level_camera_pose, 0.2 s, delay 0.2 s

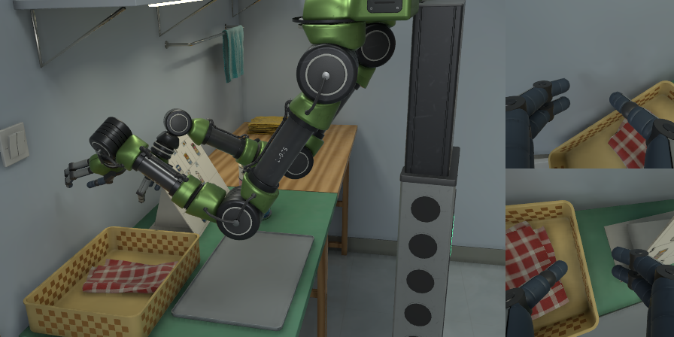R -323 567 1440, -35 85 40, 38 -26 89, 50, tips 0 -34 145, 12 33 147, -12 33 147. L -466 483 1308, -77 53 36, 61 46 64, 45, tips 0 32 145, 12 -31 146, -12 -30 146. Base. Camera 787, -1 33 94, 100 4 0
R419642610465585540538474589050t500500500i500500500m500500500 L384621577423553536561546564045t500500500i500500500m500500500 B500500500

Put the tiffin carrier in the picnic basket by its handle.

R427633641461575553544465583050 L393603596423526558548584526045i500500501
